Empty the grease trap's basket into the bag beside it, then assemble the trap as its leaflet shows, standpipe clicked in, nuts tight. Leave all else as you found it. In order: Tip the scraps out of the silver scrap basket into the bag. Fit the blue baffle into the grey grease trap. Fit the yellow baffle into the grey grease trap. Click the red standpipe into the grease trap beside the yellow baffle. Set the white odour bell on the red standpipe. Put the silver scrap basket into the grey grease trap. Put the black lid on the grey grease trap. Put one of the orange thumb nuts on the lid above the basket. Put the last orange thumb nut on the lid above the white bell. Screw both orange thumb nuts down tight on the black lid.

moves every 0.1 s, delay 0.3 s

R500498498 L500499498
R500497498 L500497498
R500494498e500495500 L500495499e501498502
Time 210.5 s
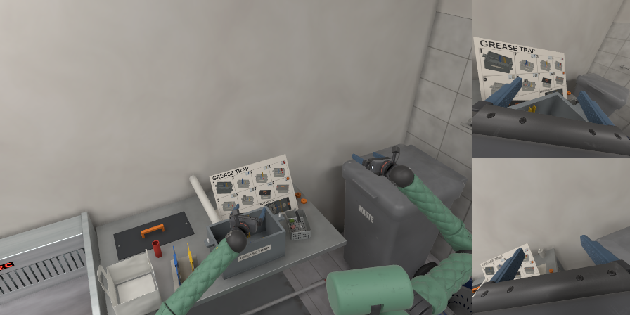C535 R630733576460511591591521537110e733817496 L501770538531507595595496469110e402816404

R500491498e500492500 L500491499e501495502
R500488498e500489500 L500488498e501491502
R500485498e500486500 L500486498e501488502
R499482498e501482500 L500482499e501484502
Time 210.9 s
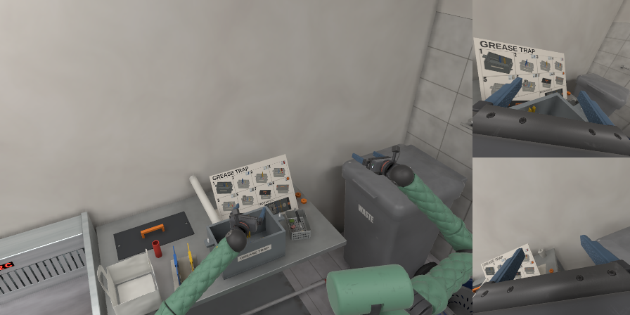C535 R630732576460512591591521537110e733816496 L501769538531507595595496469110e402815404

R499479498e501479500 L500479499e501482502
R500475499e501476500 L499476498e501479502
R500473498e501474500 L499474498e500477502
R500472498e502472501 L500472498e500475503
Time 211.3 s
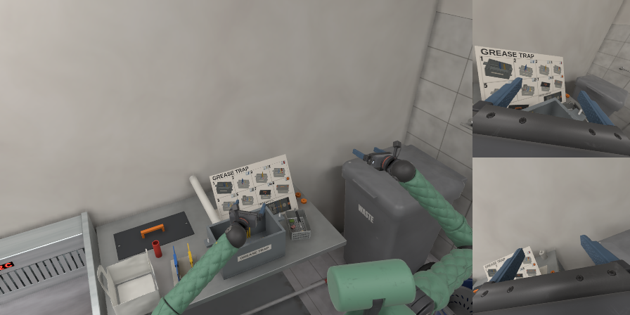C535 R630726575460512591591521537110e733810496 L501763538531507595595496469110e402809404

R500477498e501477500 L500477498e501480503
R500480498e500480500 L500481499e501483502
R499480498e500480500 L500480499e501483502
R499478498e501478500 L500478498e501482502
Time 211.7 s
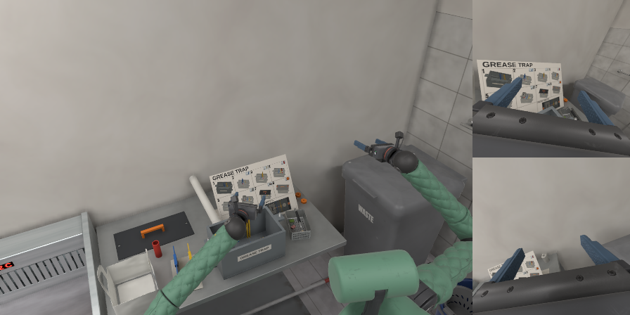C535 R630714575460511591591521537110e734799497 L501752538531507595595496469110e402798404

R500479498e500479500 L500479498e501482502
R500478498e501479500 L500479498e501481502
R500479498e500479500 L500479498e501482502
R500480498e500480500 L499480498e501483502
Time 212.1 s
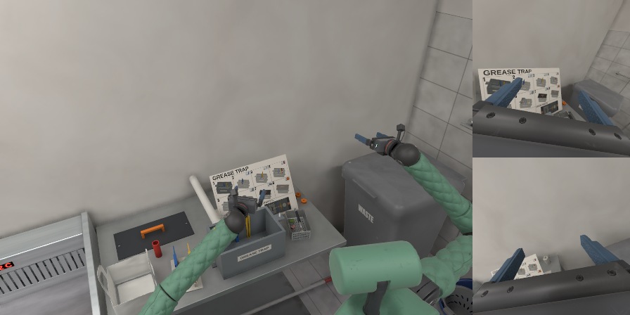C535 R630706576460512591591521537110e734791497 L501743538531507595595496469110e402790404

R500479498e501480500 L499480499e501483502
R499479498e501479500 L500480499e501482502
R499479498e500479500 L500480498e501482502
R500479498e500480500 L500480498e501482502
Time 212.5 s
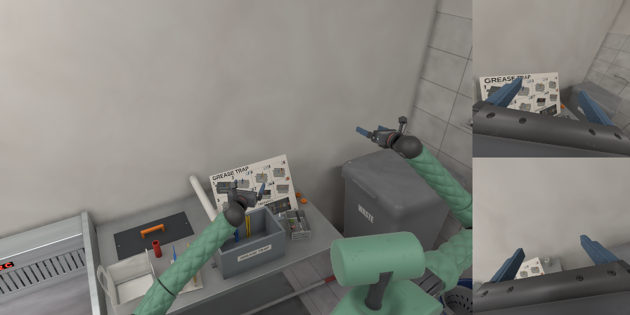C535 R630698576460512591591521537110e734782497 L501735538531507595595496469110e402782404

R500479498e501480499 L500480498e501482502
R500477498e501477500 L500476498e501480503
R500479498e501479500 L500478498e501482502
R500480498e500480500 L500481498e501483502
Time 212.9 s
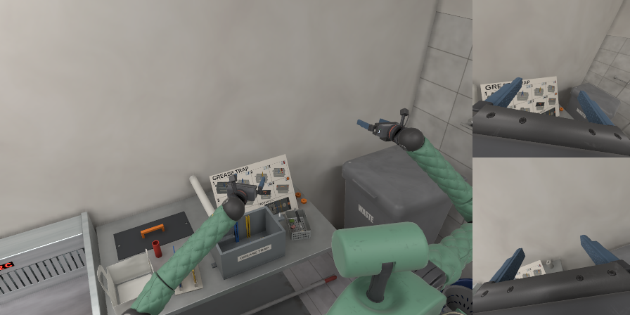C535 R630689576460511591591521537110e734774497 L501727538531507595595496469110e402773404

R499478498e501477500 L499479499e501481502
R499477498e501477500 L499477499e501480503
R500478498e500479500 L500478498e501481502
R500478498e500478500 L500478498e501481502
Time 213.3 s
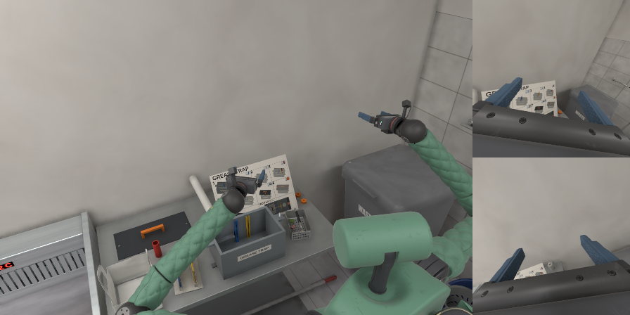C535 R630681576460512591591521537110e734765497 L501718538531507595595496469110e402765404

R500476498e501476500 L500477498e501480503
R500478497e501477500 L500478498e501481503
R500479497e501479500 L500480498e501482502
R500481498e500481500 L500481498e501483502
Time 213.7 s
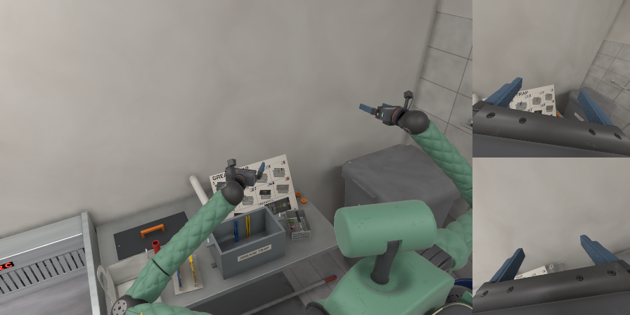C535 R630671576460512591591521537110e734756497 L501709538531507595595496469110e402755404

R499479498e501479500 L499479498e501482502
R499478498e501477500 L499478498e501481503
R500479498e501479500 L500481498e501483503
R500480498e501480500 L500481498e501483503
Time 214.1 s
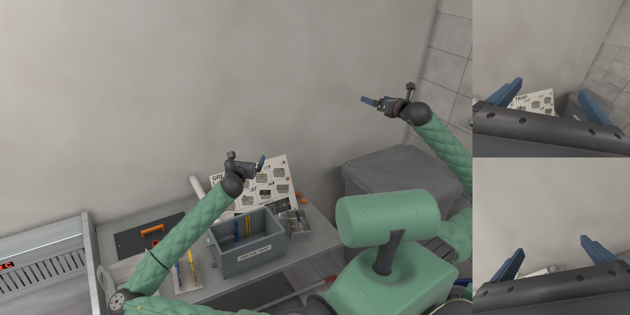C535 R630663576460512591591521537110e734748497 L501700538531507595595496469110e402747404

R500481498e500481500 L500481498e502484503
R500479498e501479500 L500479498e502482503
R500478497e501477500 L500478498e501481503
R500481497e501480500 L499481498e501483502
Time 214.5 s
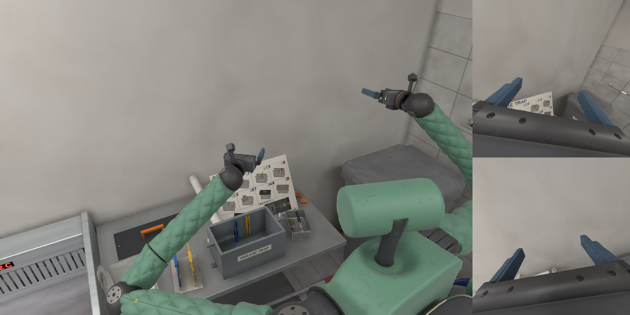C535 R630655576460511591591521537110e734739497 L501692538531507595595496469110e402739404

R499482498e500481500 L499483498e501485502
R499478498e500478500 L500479498e502482503
R500479498e500479499 L500480498e502482503
R500482497e500483499 L500482498e502483502
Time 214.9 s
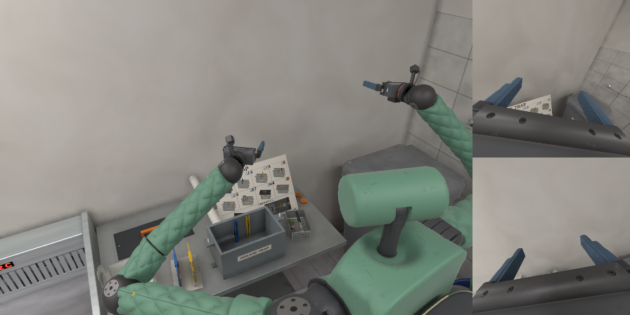C535 R630647576460512591591521537110e734732496 L501684538531507595595496469110e402731404

R500486497e500486499 L500486498e502487502
R500488498e500488500 L500489498e501491502
R500492499e501491500 L499492498
hold
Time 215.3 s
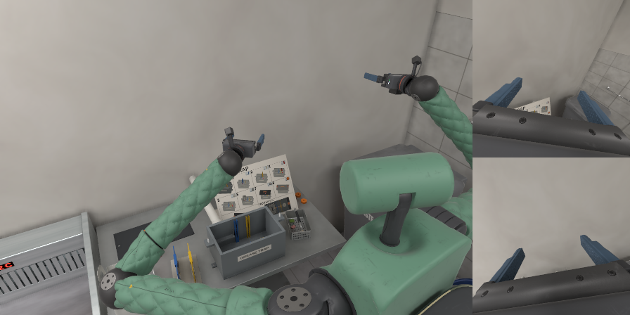C535 R630639575460511591590521537110e733724496 L501676538531507595595496469110e402723404

hold
R499497497 L500498498
hold
hold
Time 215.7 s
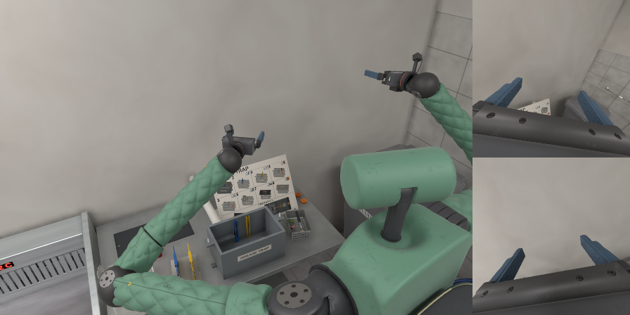C535 R630637576460512591591521537110e733721496 L501674538531507595595496469110e402719404

hold
B503499501
B509498504
B515496507
B521494509
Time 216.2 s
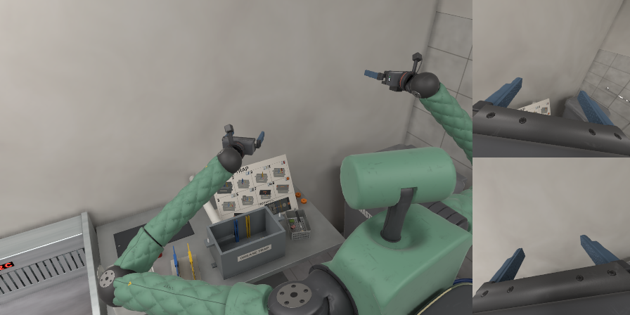C535 R630637576460512591591521537110e733721496 L501674538531507595595496469110e402719404

B527493511
B531492513
B533492514
B535492515
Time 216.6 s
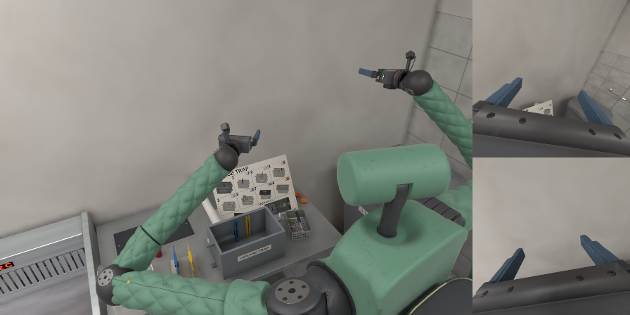C535 R624637582459511590590521538110e729720505 L496674542529507595596496471110e400720407

B535491516
B534491515
B531492513
B527493512
